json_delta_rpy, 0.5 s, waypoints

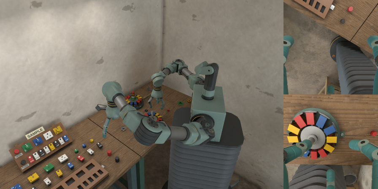R 359 -280 153, 0 0 -100, -86 -51 0, 79, tips 0 -48 146, 41 24 147, -41 23 147. L 489 263 380, 0 -1 -100, 50 -86 0, 142, tips 0 82 147, 71 -41 147, -71 -41 147. Base. Camera 144 1078 1159, 20 -81 -55, -97 -23 -2

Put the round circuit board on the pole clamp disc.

{"right": {"position": {"x": -37.6, "y": -65.4, "z": -48.6}, "rotation": {"roll": -0.1, "pitch": 0.1, "yaw": 0.0}, "grip": 0.56, "thumb": {"thumb_x": 0.0, "thumb_y": 0.5, "thumb_z": -0.1}, "index": {"index_x": 0.7, "index_y": 0.9, "index_z": -0.2}, "middle": {"middle_x": -0.5, "middle_y": 0.2, "middle_z": 0.0}}, "left": {"position": {"x": 0.1, "y": -1.5, "z": 0.3}, "rotation": {"roll": 0.1, "pitch": 0.0, "yaw": 0.0}}}
